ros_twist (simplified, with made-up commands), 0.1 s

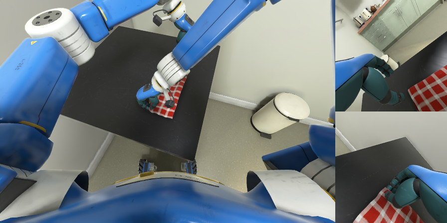R 402 71 754, -2 -9 -100, 19 98 -10, 1, tips 17 43 120, 22 58 123, 4 60 123. L 601 -87 866, 0 -1 -100, 22 98 -1, 57, tips 15 -11 124, 21 -83 125, 4 -83 125. Base. Head 0 60. Camera 120 0 1211, 50 0 -87, 0 -100 0

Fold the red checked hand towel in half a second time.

right_twist: {linear: {x: -0.002, y: 0.001, z: 0.026}, angular: {x: 0.00, y: 0.00, z: 0.00}}
right_gripper: {position: 0.000}
right_thumb: {thumb_x: 0.005, thumb_y: -0.020, thumb_z: 0.021}
right_index: {index_x: 0.002, index_y: 0.001, index_z: 0.015}
right_middle: {middle_x: 0.000, middle_y: 0.000, middle_z: 0.000}
left_twist: {linear: {x: 0.000, y: 0.000, z: 0.000}, angular: {x: 0.00, y: 0.00, z: 0.00}}
left_gripper: {position: 0.057}
left_thumb: {thumb_x: 0.000, thumb_y: 0.000, thumb_z: 0.000}
left_index: {index_x: 0.000, index_y: 0.000, index_z: 0.000}
left_middle: {middle_x: 0.000, middle_y: 0.000, middle_z: 0.000}
cmd_vel: {linear: {x: 0.000, y: 0.000}, angular: {z: 0.00}}
head: {pan: 0.00, tilt: 0.00}
